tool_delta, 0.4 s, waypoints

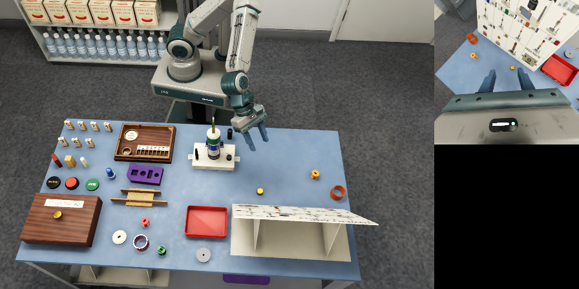R 140 983 631, 38 79 -47, -78 0 -63, 48. Base. Camera 1234, 0 84 54, 100 0 0

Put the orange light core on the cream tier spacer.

R521400628471500537500 B500500500
